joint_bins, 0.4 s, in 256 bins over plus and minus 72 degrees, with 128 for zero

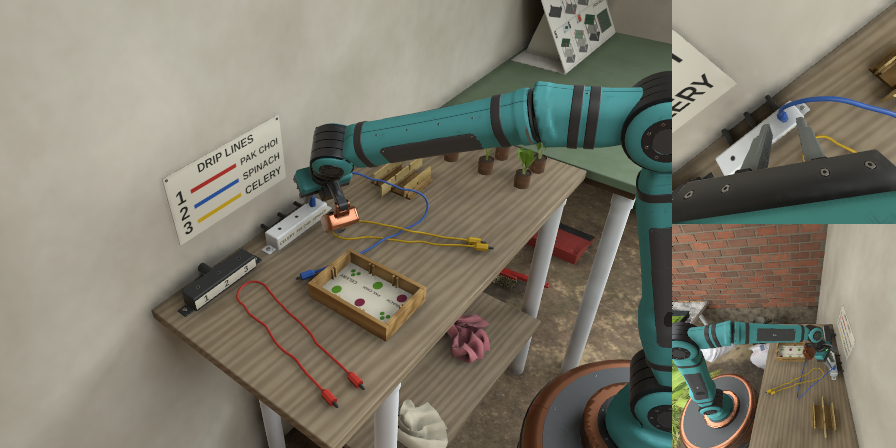R joints -32 11 99 -32 49 -117, 768 341 81, 54 -13 -83, -24 -97 0, 34. Camera -143 924 863, 64 -45 -63, -60 -80 -4

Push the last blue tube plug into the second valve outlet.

127 132 114 158 163 142 80
